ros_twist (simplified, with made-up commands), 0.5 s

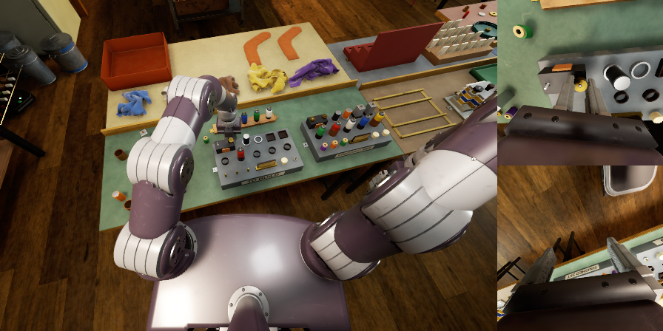R 263 -455 238, 1 -1 -100, 0 100 -1, 94. L 532 76 110, 0 0 -100, -1 -100 0, 23. Base. Head 0 62. Camera 7 -1 861, 47 0 -88, 0 -100 0

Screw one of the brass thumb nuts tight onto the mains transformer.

right_twist: {linear: {x: 0.000, y: -0.001, z: 0.000}, angular: {x: 0.00, y: 0.00, z: 0.00}}
right_gripper: {position: 0.094}
left_twist: {linear: {x: 0.000, y: 0.001, z: 0.000}, angular: {x: 0.01, y: 0.00, z: 0.24}}
left_gripper: {position: 0.034}
cmd_vel: {linear: {x: 0.000, y: 0.000}, angular: {z: 0.000}}
head: {pan: 0.00, tilt: 0.00}
